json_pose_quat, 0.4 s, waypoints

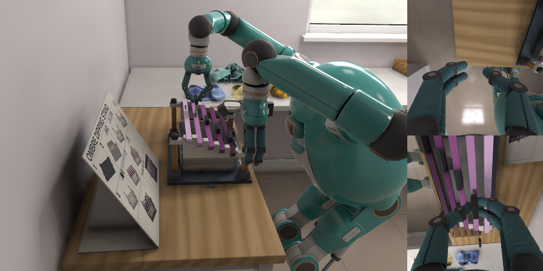R 492 -66 215, 4 -2 -100, 100 0 4, 7, tips 0 -13 145, 12 11 147, -12 11 146. L 388 367 229, 0 0 -100, 1 -100 0, 27, tips 0 23 146, 12 -22 147, -12 -21 146. Base. Camera 562 1111 648, -8 -89 -44, -100 7 3
{"right": {"position": [0.492, -0.066, 0.215], "rotation": [0.021, 0.706, 0.708, 0.007], "gripper": 0.007, "thumb": [0.000, -0.013, 0.145], "index": [0.012, 0.011, 0.147], "middle": [-0.012, 0.011, 0.146]}, "left": {"position": [0.388, 0.367, 0.229], "rotation": [0.000, 1.000, 0.004, 0.000], "gripper": 0.027, "thumb": [0.000, 0.023, 0.146], "index": [0.012, -0.022, 0.147], "middle": [-0.012, -0.021, 0.146]}, "base": [0.000, 0.000, 0.000]}

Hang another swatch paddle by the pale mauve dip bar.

{"right": {"position": [0.492, -0.068, 0.169], "rotation": [0.013, 0.706, 0.708, 0.013], "gripper": 0.000, "thumb": [0.000, 0.002, 0.138], "index": [0.012, -0.001, 0.142], "middle": [-0.012, 0.000, 0.142]}, "left": {"index": [0.012, -0.022, 0.146]}}
